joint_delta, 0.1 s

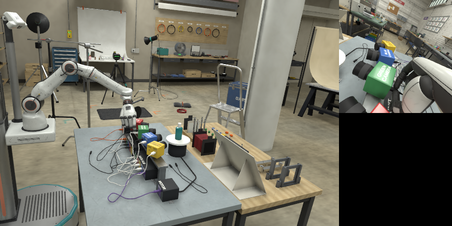R joints 10 38 83 -77 78 104, 691 -303 154, 14 -23 -96, -28 -94 19, 0, tips 22 53 154, 26 81 157, 10 64 89, -14 61 80, -31 59 72. Torso joints 509. Base. Camera 238 -1873 836, 39 87 -31, 92 -38 8

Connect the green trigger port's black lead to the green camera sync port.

R500500502500499502504t500494500i499506499m500499502r500499502l500499502 B500500500
